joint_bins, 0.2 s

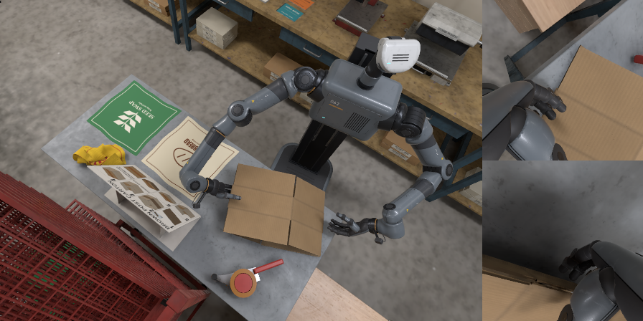R joints 51 50 -60 33 -53 105 -106, 562 -258 113, -23 97 -2, -32 -9 -94, 79, tips 17 -1 123, 28 94 125, 6 95 125, -17 95 121. L joints -3 55 -10 121 93 -66 104, 463 162 108, -3 -100 -9, -28 -8 96, 80, tips 17 1 124, 28 -95 124, 6 -95 125, -17 -95 121. Torso joints 660. Base. Camera 921 -151 1299, -40 -13 -91, -44 89 7

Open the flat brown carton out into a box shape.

132 119 124 109 128 136 122 210 128 128 128 128 128 128 128 128 128 128 128 128 127 127 126 131 126 132 155 212 128 128 128 128 128 128 128 128 128 128 128 128 128 128 128 128
